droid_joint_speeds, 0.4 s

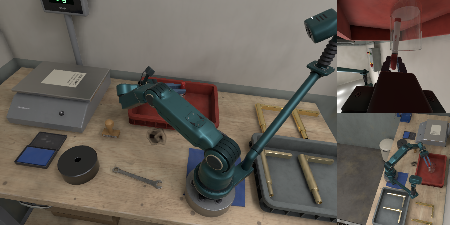R joints -11 69 65 -64 99 -34, 342 -159 128, -23 -95 -21, 96 -26 13, 19. Camera -168 326 641, 56 -48 -68, -61 -79 5

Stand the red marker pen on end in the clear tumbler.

[0.00, -0.01, 0.01, 0.00, 0.00, 0.01, 1.00]
